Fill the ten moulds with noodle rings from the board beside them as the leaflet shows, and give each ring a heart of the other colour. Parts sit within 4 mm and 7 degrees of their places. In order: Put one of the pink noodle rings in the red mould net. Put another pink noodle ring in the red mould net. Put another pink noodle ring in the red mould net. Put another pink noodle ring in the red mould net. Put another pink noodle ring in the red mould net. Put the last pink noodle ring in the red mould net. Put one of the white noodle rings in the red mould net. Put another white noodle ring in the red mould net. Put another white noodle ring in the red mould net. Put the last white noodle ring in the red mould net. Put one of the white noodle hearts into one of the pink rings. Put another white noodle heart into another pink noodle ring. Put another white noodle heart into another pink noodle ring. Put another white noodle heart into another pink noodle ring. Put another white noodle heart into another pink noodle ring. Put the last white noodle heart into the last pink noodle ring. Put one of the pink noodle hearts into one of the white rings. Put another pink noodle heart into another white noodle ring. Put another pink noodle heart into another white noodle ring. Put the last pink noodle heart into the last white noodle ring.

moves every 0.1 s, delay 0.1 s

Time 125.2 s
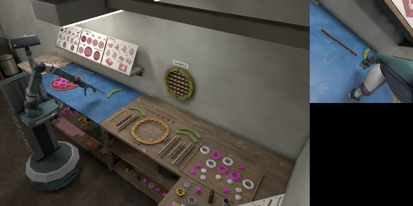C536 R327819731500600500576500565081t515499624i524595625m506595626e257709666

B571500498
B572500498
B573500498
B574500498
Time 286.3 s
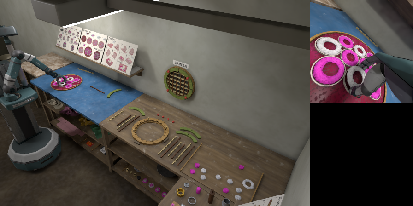C536 R217836815500600500560500580066t515507624i524588626m507588625e169715745

hold
R500501500
hold
hold
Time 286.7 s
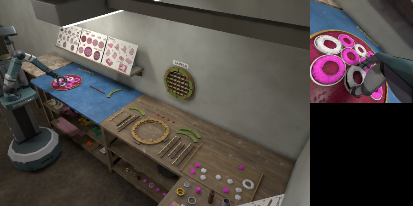C536 R217836815500600500560500580066t515507624i524588626m507588625e169715745

hold
R500499500t499505500i500498500m500497500
R500498500t500501500i500499500m500499500
R500496500t500498500i500502500m500502500
R500494499t500496500i500505500m500504500
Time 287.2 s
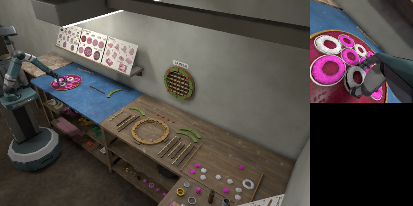C536 R217836815500600500560500580069t515505624i524589625m507589625e169715745

R500491499t500492500i500508500m500507500
R500488499i500506500m500506500
R503480496500501500500t500496500i500501500m500502500
R507474490500503500500
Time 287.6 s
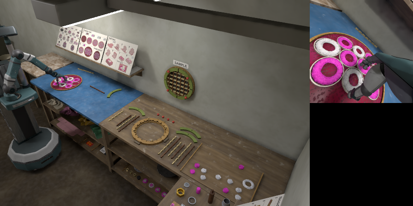C536 R218828813500600500561500579082t515498624i524595626m507595625e167712742

R515473479500506500500t500501500
R523477469500508500500
R528484461500510500500
R530490458500511500500
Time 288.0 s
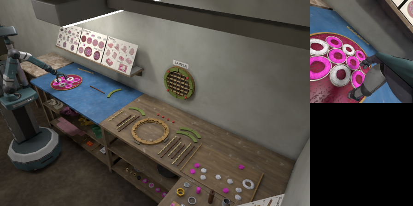C536 R226820802500600501570500572081t515499624i524594626m507595625e164707732

R532495456499511500500
R533498455499512500500
R533500455500512500500
R533500455500512500500
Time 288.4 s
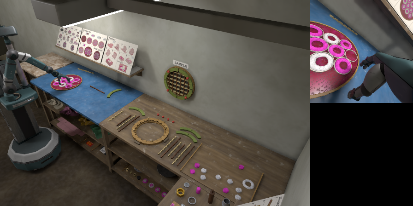C536 R240819784500600500581500558081t515499624i524594626m507595625e166706726

R533500454499512500500
R533500454499512499500
R533500454500511499500
R533500454499511500500
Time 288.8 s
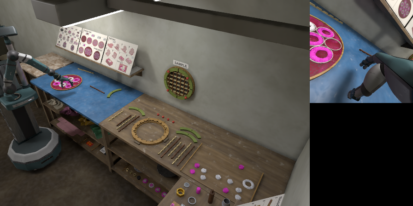C536 R255819764500600500591500541081t515499624i524594626m507595625e171707721

R532501455499511500500
R530501458500510499500
R524500465500508499500
R519500471500506500500
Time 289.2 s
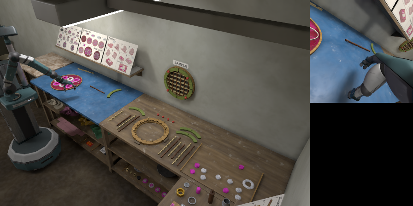C536 R266819750500600500596500530081t515499624i524594626m507595625e176708718

R514500479500504500500
R509500486500503500500
R504500492
hold
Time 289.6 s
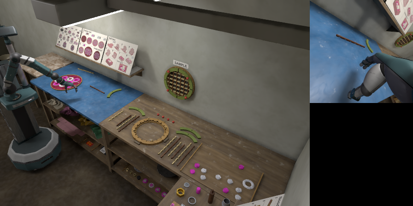C536 R270819744499600500597500525081t515499624i524594626m507595625e178709716

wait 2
B500500501
B500500509
B500500521
B500500527
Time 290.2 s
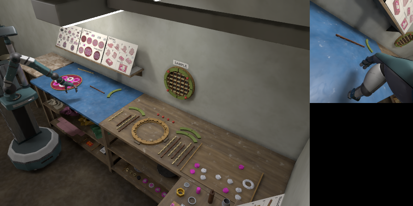C536 R269819748500600500596500527081t515499624i524594626m507595625e178709718

R500500501 B500500519
R500500500 B501500507
B503500500
B507500499
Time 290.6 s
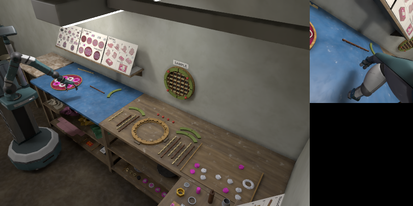C536 R268819753500600500595500531081t515499624i524594626m507595625e178709719

B511500499
B515500499
B519500499
B522500499
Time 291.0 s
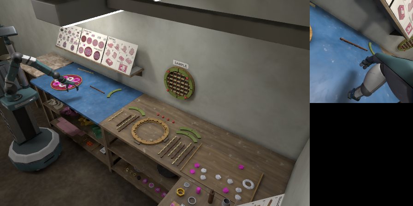C536 R273819749500600500595500531081t515499624i524594626m507595625e183709715

B526500499
B529500499
B533500500
B536500500
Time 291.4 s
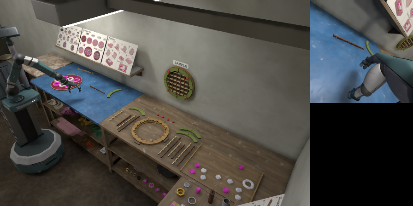C536 R282819742500600500595500530081t515499624i524594626m507595625e193709707

B539500499
B542500499
B546500499
B549500499
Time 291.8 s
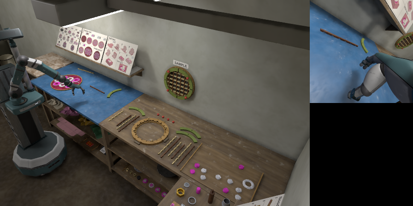C536 R296819731500600500595500530081t515499624i524594626m507595625e207709696

B551500498
B554500498
B556500499
B559500499
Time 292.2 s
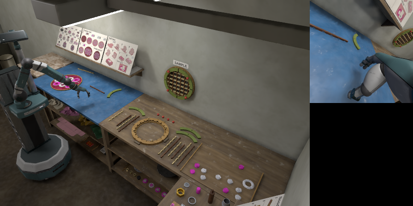C536 R314819716500600500595500530081t515499624i524594626m507595625e226709681

B562500498
B564500498
B565500498
B567500498
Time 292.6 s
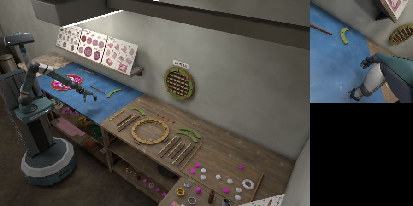C536 R335819699500600500596500529081t515499624i524594626m507595625e247709664

B569500498
B571500499
B572500499
B573500498
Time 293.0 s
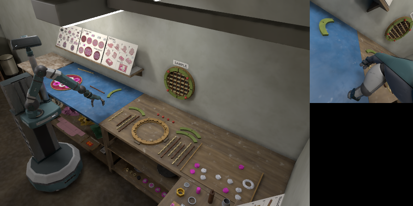C536 R362819677500600500596500529081t515499624i524594626m507595625e271709645

B574500498
B575500498
B576500498
B576500498
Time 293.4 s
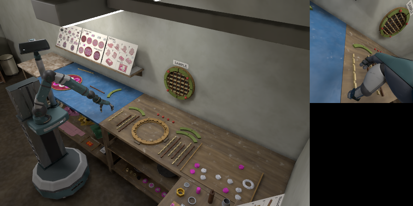C536 R385819658500600500596500529081t515499624i524594626m507595625e297709624

B576500498
B576500498
B577500498
B577500498
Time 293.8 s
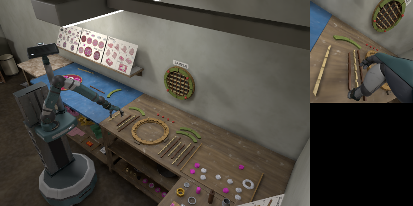C536 R414819634500600500596500528081t515499624i524594626m507595625e323709603

B576500498
B575499498
B574499498
B573500500
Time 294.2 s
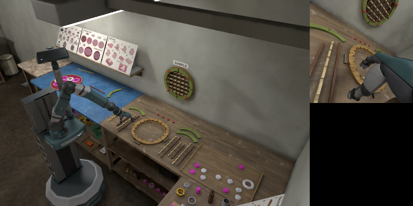C536 R436819614500600500596500527081t515499624i524594626m507595625e348709581

B572500501
B571500499
B569500498
B567500498
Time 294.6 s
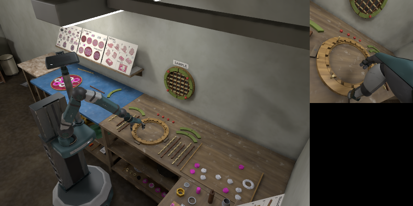C536 R463819591500600500596500527081t515499624i524594626m507595625e372709561

B565500498
B564500498
B562500498
B560500498
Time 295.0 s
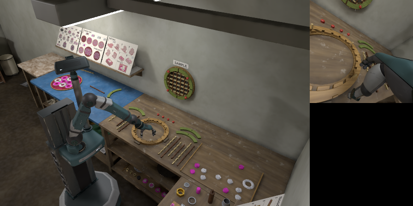C536 R482819575500600500596500527081t515499624i524594626m507595625e393709543

B557500499
B554500499
B552500499
B549500499
